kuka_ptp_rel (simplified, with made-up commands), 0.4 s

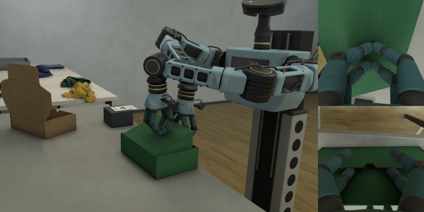R joints 114 12 -116 100 -79 66 171, 446 5 857, 15 0 -99, -2 100 0, 60, tips 19 -38 131, 19 38 131, -19 37 131, -19 -38 131. L joints 87 8 -77 60 -93 100 52, 540 23 899, -10 -5 -99, 99 1 -10, 0, tips 18 9 131, 19 -3 129, -19 -6 130, -19 7 130. Torso joints 599. Base. Camera 1021 816 1210, -50 -83 -24, -86 51 2

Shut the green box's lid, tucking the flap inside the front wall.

R: PTP_REL {A1 3.45, A2 6.11, A3 2.44, A4 4.32, A5 4.65, A6 3.55, A7 -10.01}
R: GRIP(38.0)
R: SET_thumb({thumb_x 0.0, thumb_y 12.2, thumb_z 0.0})
R: SET_index({index_x 0.0, index_y -11.8, index_z 0.1})
R: SET_middle({middle_x 0.0, middle_y -12.2, middle_z 0.1})
R: SET_ring({ring_x 0.0, ring_y 12.0, ring_z 0.2})
L: PTP_REL {A1 -0.73, A2 0.38, A3 -0.28, A4 1.00, A5 -0.27, A6 -0.60, A7 0.51}
